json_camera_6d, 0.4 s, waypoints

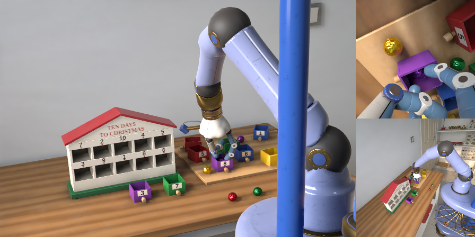R 126 118 1612, 17 85 49, 53 -50 68, 33, tips 0 29 103, 20 11 148, -19 10 148. Base. Camera 683, -5 -95 -32
{"arm": {"position": [0.126, 0.118, 1.612], "rotation": [-0.830, -0.142, 0.539, 0.530, -0.502, 0.684], "gripper": 0.033, "thumb": [0.000, 0.029, 0.103], "index": [0.020, 0.011, 0.148], "middle": [-0.019, 0.010, 0.148]}, "base": [0.000, 0.000, 0.000]}

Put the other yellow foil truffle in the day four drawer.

{"arm": {"position": [0.126, 0.110, 1.610], "rotation": [-0.825, -0.144, 0.546, 0.537, -0.501, 0.679], "gripper": 0.035, "thumb": [0.000, 0.029, 0.103], "index": [0.022, 0.012, 0.148], "middle": [-0.022, 0.012, 0.146]}, "base": [0.000, 0.000, 0.000]}
